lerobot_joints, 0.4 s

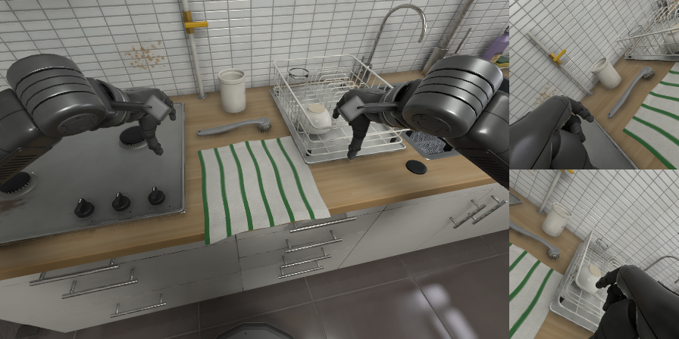R joints 70 52 -47 127 49 -89 52, 479 -190 351, 24 3 -97, 96 13 24, 63, tips 15 -6 124, 15 100 125, 6 44 74, -10 40 66, -22 39 60. L joints 72 53 -49 127 50 -88 53, 479 191 353, 24 -3 -97, -96 13 -24, 52, tips 15 -1 125, 15 -93 125, 6 -43 74, -10 -40 66, -22 -39 60. Torso joints 285. Base. Head 0 45. Camera 96 -1 654, 67 0 -74, 0 -100 0
{"right_j1.pos": 70.1, "right_j2.pos": 51.5, "right_j3.pos": -47.4, "right_j4.pos": 126.8, "right_j5.pos": 49.5, "right_j6.pos": -89.0, "right_j7.pos": 52.0, "right_grip.pos": 66, "right_thumb_x.pos": 14.9, "right_thumb_y.pos": -6.5, "right_thumb_z.pos": 124.5, "right_index_x.pos": 14.9, "right_index_y.pos": 99.9, "right_index_z.pos": 125.3, "right_middle_x.pos": 6.2, "right_middle_y.pos": 43.6, "right_middle_z.pos": 74.3, "right_ring_x.pos": -9.9, "right_ring_y.pos": 40.4, "right_ring_z.pos": 66.2, "right_little_x.pos": -21.7, "right_little_y.pos": 38.8, "right_little_z.pos": 59.7, "left_j1.pos": 71.8, "left_j2.pos": 52.7, "left_j3.pos": -49.4, "left_j4.pos": 126.9, "left_j5.pos": 50.2, "left_j6.pos": -87.9, "left_j7.pos": 52.7, "left_grip.pos": 54, "left_thumb_x.pos": 15.1, "left_thumb_y.pos": -1.1, "left_thumb_z.pos": 124.7, "left_index_x.pos": 15.1, "left_index_y.pos": -92.5, "left_index_z.pos": 125.4, "left_middle_x.pos": 6.2, "left_middle_y.pos": -43.4, "left_middle_z.pos": 74.0, "left_ring_x.pos": -9.7, "left_ring_y.pos": -40.2, "left_ring_z.pos": 65.7, "left_little_x.pos": -21.6, "left_little_y.pos": -39.2, "left_little_z.pos": 59.6, "t1.pos": 285.0, "forward.pos": 0.0, "left.pos": 0.0, "turn_left.pos": 0.0, "pan.pos": 0.1, "tilt.pos": 45.0}

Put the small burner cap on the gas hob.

{"right_j1.pos": 69.0, "right_j2.pos": 53.1, "right_j3.pos": -46.7, "right_j4.pos": 127.0, "right_j5.pos": 49.3, "right_j6.pos": -88.5, "right_j7.pos": 52.9, "right_grip.pos": 59, "right_thumb_x.pos": 14.9, "right_thumb_y.pos": 0.5, "right_thumb_z.pos": 124.5, "right_index_x.pos": 14.9, "right_index_y.pos": 91.9, "right_index_z.pos": 124.8, "right_middle_x.pos": 6.2, "right_middle_y.pos": 43.6, "right_middle_z.pos": 73.6, "right_ring_x.pos": -10.0, "right_ring_y.pos": 40.5, "right_ring_z.pos": 66.2, "right_little_x.pos": -21.5, "right_little_y.pos": 38.7, "right_little_z.pos": 59.7, "left_j1.pos": 71.9, "left_j2.pos": 52.7, "left_j3.pos": -49.4, "left_j4.pos": 126.9, "left_j5.pos": 50.2, "left_j6.pos": -87.9, "left_j7.pos": 52.8, "left_grip.pos": 54, "left_thumb_x.pos": 14.9, "left_thumb_y.pos": -1.2, "left_thumb_z.pos": 124.7, "left_index_x.pos": 15.2, "left_index_y.pos": -92.0, "left_index_z.pos": 125.8, "left_middle_x.pos": 6.2, "left_middle_y.pos": -43.5, "left_middle_z.pos": 73.9, "left_ring_x.pos": -9.8, "left_ring_y.pos": -40.2, "left_ring_z.pos": 65.6, "left_little_x.pos": -21.3, "left_little_y.pos": -39.3, "left_little_z.pos": 59.7, "t1.pos": 285.0, "forward.pos": -0.1, "left.pos": 0.1, "turn_left.pos": 0.0, "pan.pos": 0.2, "tilt.pos": 45.0}
